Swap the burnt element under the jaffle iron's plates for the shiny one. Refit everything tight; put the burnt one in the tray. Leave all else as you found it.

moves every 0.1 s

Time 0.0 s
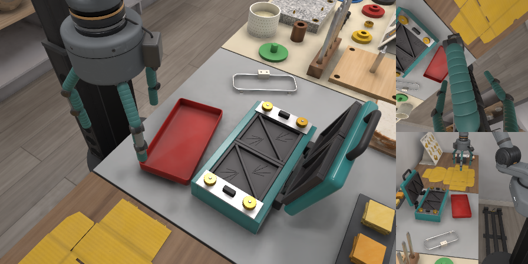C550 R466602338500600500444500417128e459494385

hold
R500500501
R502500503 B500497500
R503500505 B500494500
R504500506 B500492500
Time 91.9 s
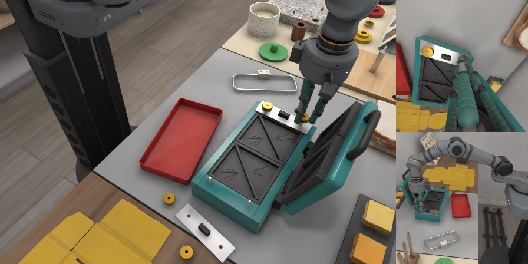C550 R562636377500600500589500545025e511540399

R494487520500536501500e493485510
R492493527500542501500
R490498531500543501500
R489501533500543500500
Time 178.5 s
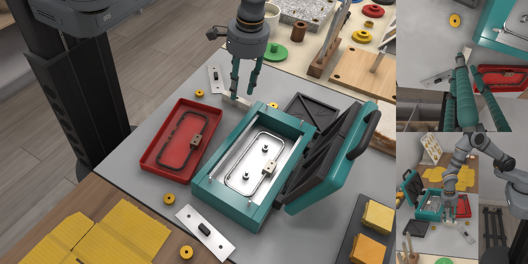C550 R527648413499600500540500408045e496524414

hold
hold
R500507499
R500514499
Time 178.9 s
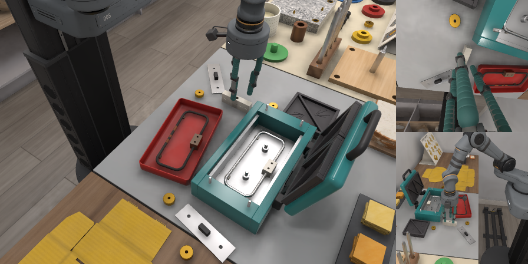C550 R527649413500600500540500408045e497525414

R500516500
R500514500
R499508500
hold
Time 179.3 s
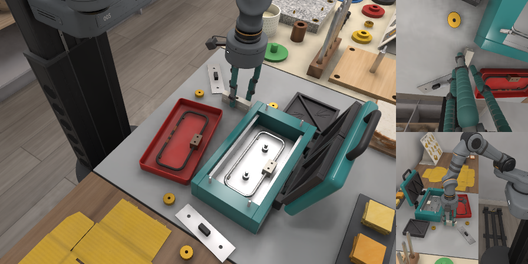C550 R527655413500600500540501408045e499529414

hold
R500500500500500500475
hold
hold
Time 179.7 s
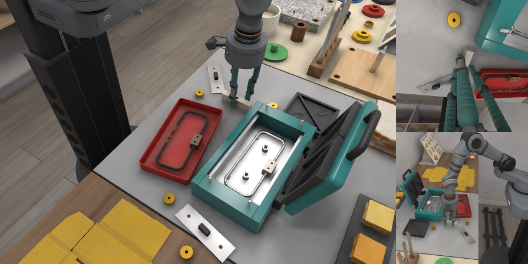C550 R527655413500600500540501408036e499529414

hold
hold
hold
hold
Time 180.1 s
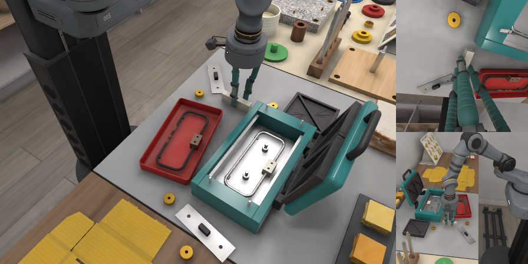C550 R527655413500600500540501408028e499529414

hold
R500499500500500500490
hold
R500500500
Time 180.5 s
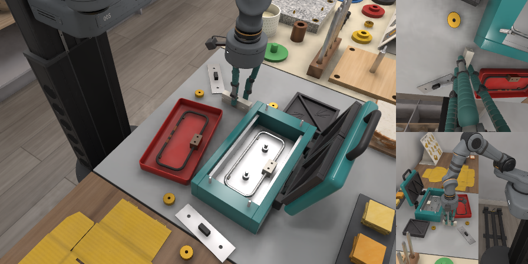C550 R527655413500600500540501408027e499529414

hold
hold
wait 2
R500488500
R500474500
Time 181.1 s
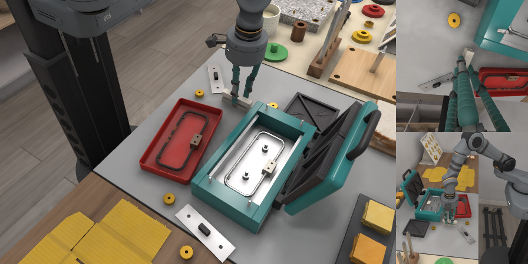C550 R527651413500600500540500408027e498528414

R500461500
R501455498
R505462485
R510475469500499500500
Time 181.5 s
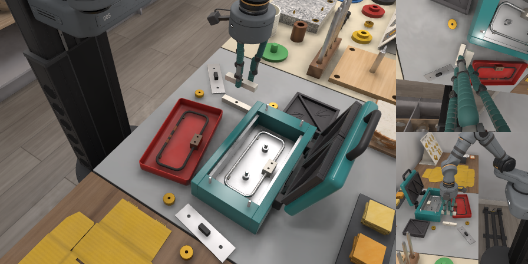C550 R528635408500600500540500408027e490517413

R515488457
R517497452
R516501451
R516500451
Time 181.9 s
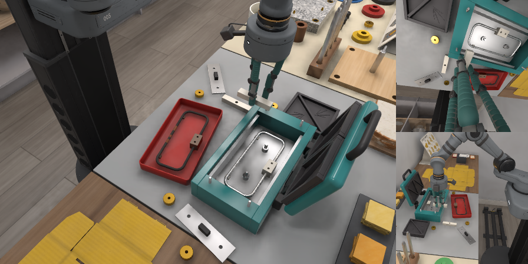C550 R534633388500600501540501409027e492520402

R517500452
R516502454
R512508464
R508514475
